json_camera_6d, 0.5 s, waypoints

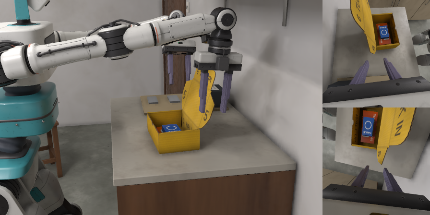R 154 2 1066, -6 96 29, 98 0 22, 55. L 74 -102 1423, 2 99 -12, -98 -1 -22, 57. Base. Camera 1337, -2 -95 -31
{"right": {"position": [0.154, 0.002, 1.066], "rotation": [-0.212, -0.295, 0.932, 0.975, -0.001, 0.222], "gripper": 0.055}, "left": {"position": [0.074, -0.102, 1.423], "rotation": [0.215, -0.120, -0.969, -0.976, -0.005, -0.216], "gripper": 0.057}, "base": [0.000, 0.000, 0.000]}

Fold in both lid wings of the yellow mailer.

{"right": {"position": [0.146, 0.001, 1.108], "rotation": [-0.212, -0.292, 0.933, 0.975, 0.000, 0.221], "gripper": 0.015}, "left": {"position": [0.083, -0.078, 1.387], "rotation": [0.216, -0.120, -0.969, -0.976, -0.004, -0.217], "gripper": 0.017}, "base": [0.000, 0.000, 0.000]}
